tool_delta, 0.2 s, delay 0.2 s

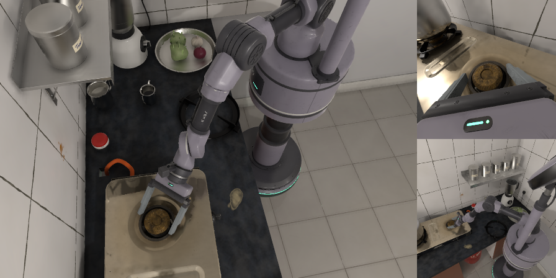R -154 984 281, -42 59 -69, -85 0 52, 106. Camera 1104, 0 87 50, 100 0 0

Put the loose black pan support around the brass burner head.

R506501486500500500499
